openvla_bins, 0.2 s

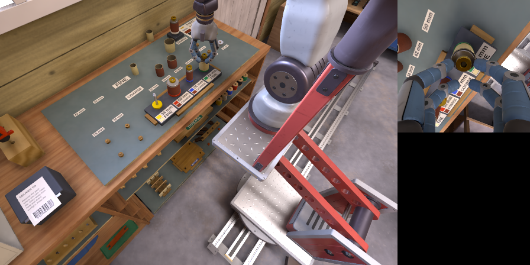R 20 -309 760, -1 50 87, 98 15 -8, 29, tips 19 -22 147, 18 23 146, -18 15 145, -18 -15 144. Base. Camera 1444, 1 -49 -87

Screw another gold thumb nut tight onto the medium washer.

134 128 128 129 87 55 60 128 128 128 128 126 128 128 129 128 128 127 128 128 128 128
